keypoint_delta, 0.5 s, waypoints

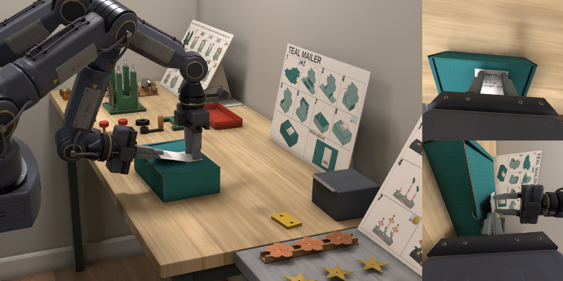R -134 548 1485, 88 26 39, 24 -97 11, 0. L -46 556 1522, 0 100 0, 40 0 -91, 40. Base. Camera 640, 0 33 95, 100 0 0

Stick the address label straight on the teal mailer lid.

R468484482497512499502489502 L500506500501499496498499505 B500500500
